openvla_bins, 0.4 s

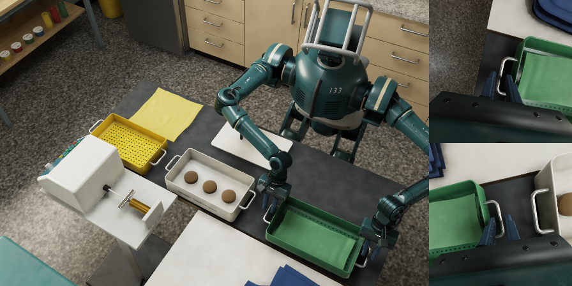R 199 236 1543, -12 83 55, -86 -36 35, 21. L 517 371 1412, -12 83 55, -86 -36 36, 21. Base. Camera 1420, -6 -63 -77

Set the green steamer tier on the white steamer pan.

126 142 137 128 128 128 49 127 141 137 128 128 128 49 128 128 128
